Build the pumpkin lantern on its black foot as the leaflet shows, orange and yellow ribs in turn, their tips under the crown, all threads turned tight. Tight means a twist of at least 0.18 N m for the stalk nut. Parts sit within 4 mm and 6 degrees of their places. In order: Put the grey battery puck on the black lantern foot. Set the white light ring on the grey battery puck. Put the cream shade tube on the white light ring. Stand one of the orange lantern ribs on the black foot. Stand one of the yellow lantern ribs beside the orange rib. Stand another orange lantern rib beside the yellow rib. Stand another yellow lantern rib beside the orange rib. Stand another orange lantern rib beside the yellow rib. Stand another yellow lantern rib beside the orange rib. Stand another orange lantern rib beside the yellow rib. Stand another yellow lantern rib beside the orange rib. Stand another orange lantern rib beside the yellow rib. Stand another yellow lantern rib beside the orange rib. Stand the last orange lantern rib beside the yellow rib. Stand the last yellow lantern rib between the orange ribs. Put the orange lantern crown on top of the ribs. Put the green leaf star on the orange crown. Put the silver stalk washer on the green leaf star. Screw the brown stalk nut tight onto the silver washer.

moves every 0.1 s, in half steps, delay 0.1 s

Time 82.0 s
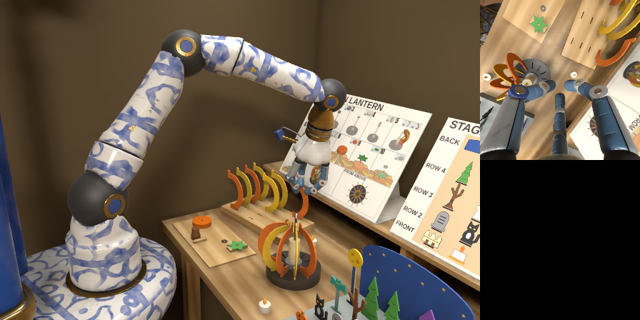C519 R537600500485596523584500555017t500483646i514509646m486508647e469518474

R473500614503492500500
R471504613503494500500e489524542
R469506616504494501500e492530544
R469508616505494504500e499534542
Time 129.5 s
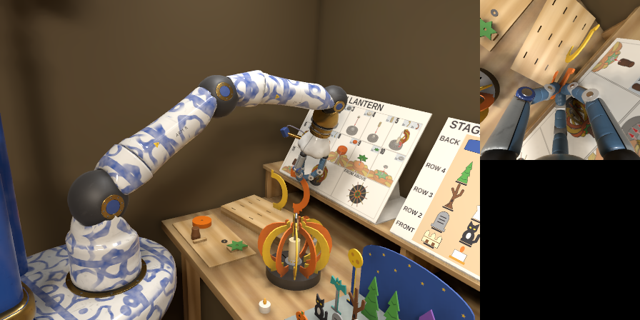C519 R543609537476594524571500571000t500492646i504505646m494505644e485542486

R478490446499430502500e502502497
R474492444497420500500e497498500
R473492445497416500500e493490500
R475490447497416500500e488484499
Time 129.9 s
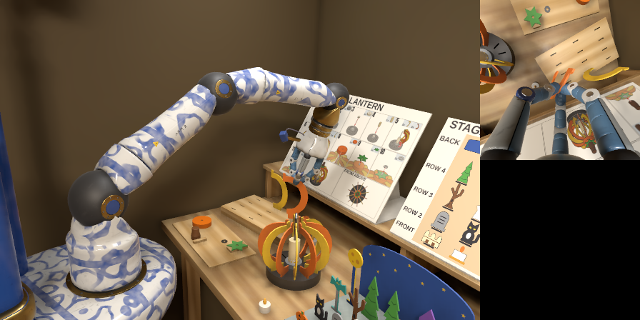C519 R538607525468594508524500597000t500492646i504504646m494505644e485540485

R476492448497416500500e482480501
R476494452497414500500e473474503
R478494456498414499500e467466501
R479494457498416499500e463464500
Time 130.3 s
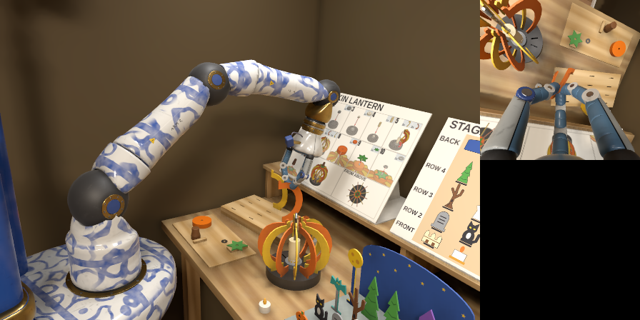C519 R533606513470595487461500592000t500492646i504504646m494505644e481535485

R480496460497416500500e461462496
R483500463497416500500e457458491
R483502463498414499500i474480473
R483504463498414499500
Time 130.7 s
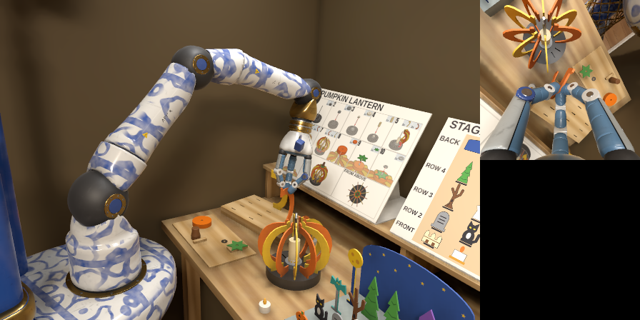C519 R529605504484595472414501551000t500492646i504504646m494505644e472526483

R484506461498416499500
R486510462498416499500
R484512461498420499500
R486514465498434499500
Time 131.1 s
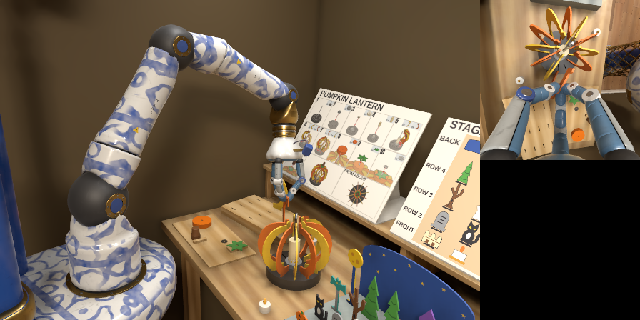C519 R527607495505594467401501489000t500492646i504504645m494505644e463515476

R490514473498450499500
R493516482498468499500
R496520492500486500500
R500516497
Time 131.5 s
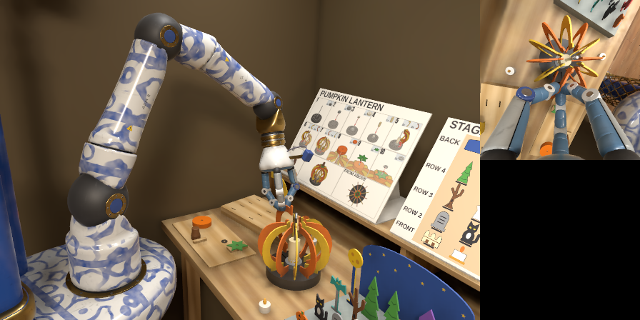C519 R525611490516594470410502457000t500492646i504504645m494505644e458510469

hold
R500500500
hold
Rt499525483i474479474
R500500500
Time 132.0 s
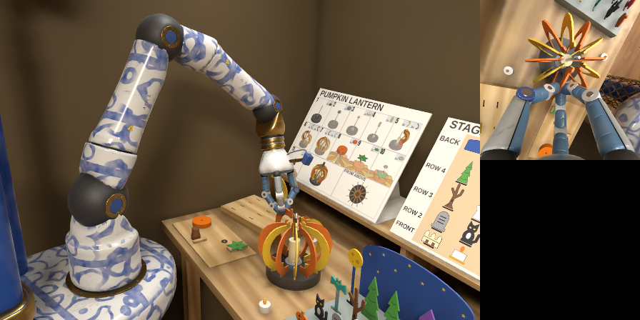C519 R525613490516594470410502457000t500492646i505504645m494505644e458510470

hold
hold
R500502500
R503506500
R503508500
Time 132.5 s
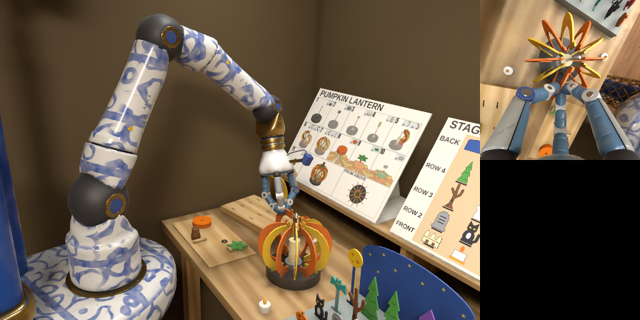C519 R525613490516594470410502457000t500492646i505504646m494505644e458510470

R500508500
R498510499
R500510500500500497500
R499510502
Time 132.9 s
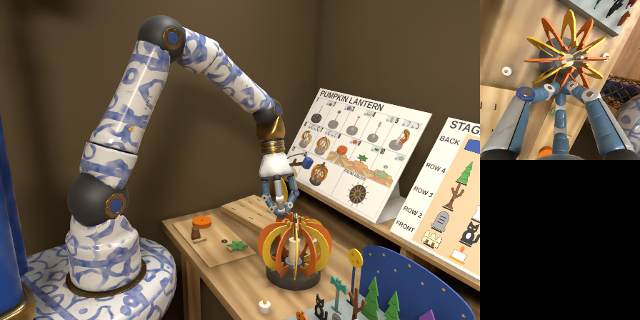C519 R525615490516594470410502457000t500492646i505504646m494505644e459511471

R498508503
R499508502498502499500
R500506500
R500504500
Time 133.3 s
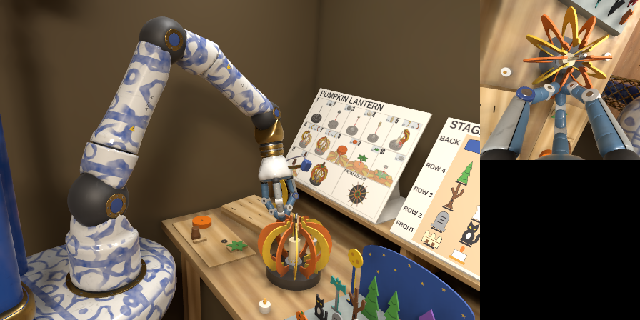C519 R525617490517594469409503458000t500492646i505504646m495505644e459512472

hold
Rt499525483i475478474m527483475
hold
hold
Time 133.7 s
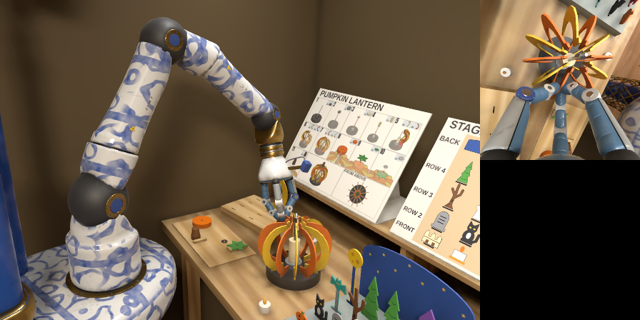C519 R525618490517594469409503458000t500492646i505504646m495504644e459512472

Rt499514493i486488489m515491490
Rt500501500i499500500m501500500
Rt500499500i501500500m499500500
Rt500499499i501500499m499500499
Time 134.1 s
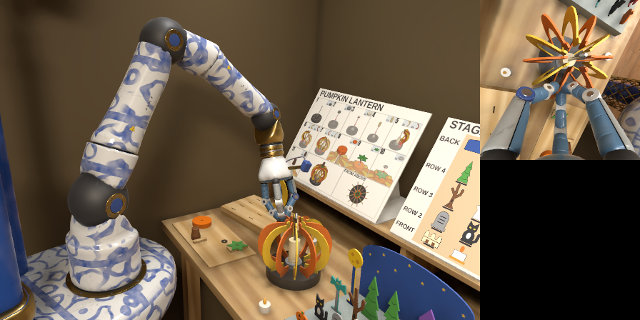C519 R525617490517594469409503458001t500490647i506505647m493506645e459512472

Rt500499499i501500499m499500499
Rt500498499i502501499m498501499
Rt500495500i506503500m496502501
Rt500495500m495502501
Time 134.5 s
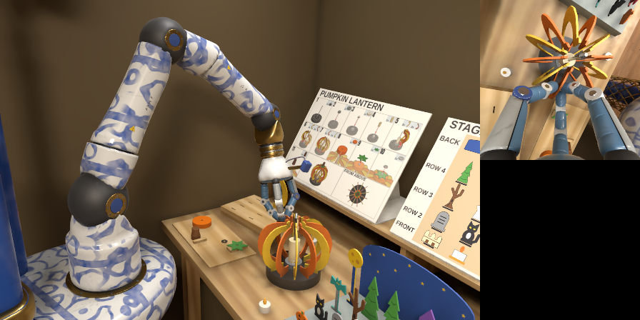C519 R525618490517594469409503458006t500487646i508506645m492506644e459512472

Rt500497501i505502501m496501502
Rm497501501
R498490503
R494474508
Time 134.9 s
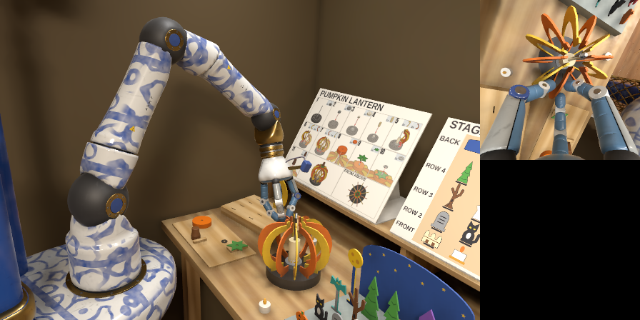C519 R525617490517594469409503458016t500483647i513508646m487508646e459512472

R495468514500502500500i501500501m498500501
R497474518500508500500
R503484527497522500500i501500500m499500500e503514527
R509490539496540499500
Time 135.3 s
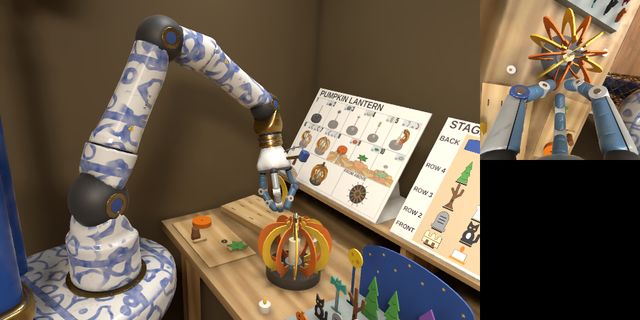C519 R524611494516594468407503463017t500483647i514508647m485508647e458511471

R512494548496558499500
R514496552496572499500
R516498552494580501500
R515500551496582502500
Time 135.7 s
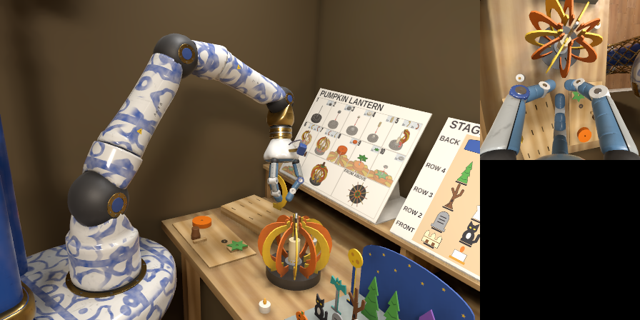C519 R526610504499592461400503509017t500483647i515508647m485508646e464520483

R514502545496584502500
R512502541496582505500
R513504540496584505500
R513504540498584506500
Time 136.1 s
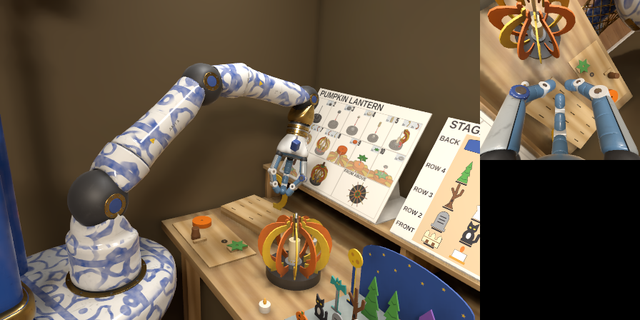C519 R528610515474591467425502566017t500483647i515508647m485508646e476536490

R511504538500582507500
R511504538498584509500
R512506541500584510500
R512504541501584508500
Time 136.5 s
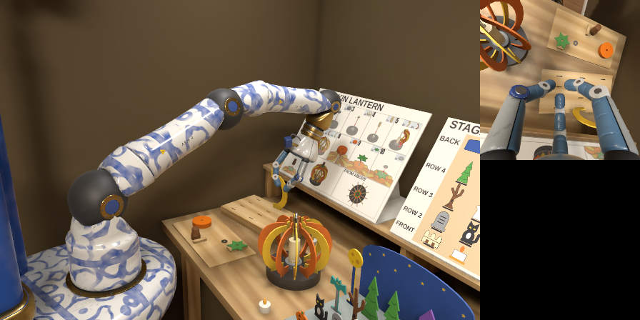C519 R530611524454588488477502597017t500483647i515508647m485508646e489550489

R513502547504584508500
R514502552504584508500e496482489
R514502558507582508500
R514502565508580506500
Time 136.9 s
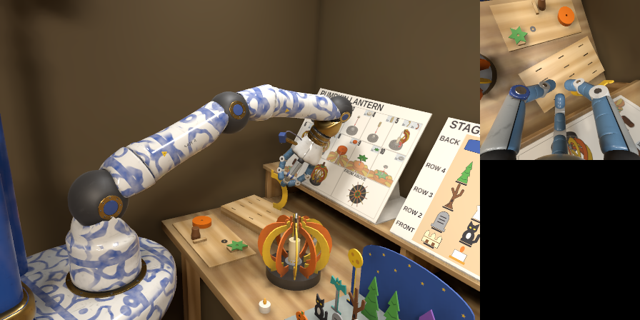C519 R532611536451585519539501592017t500483647i515508647m485508646e492551485

R512502558506568505500
R512502548505550504500
R505506536506532502500
R498514523
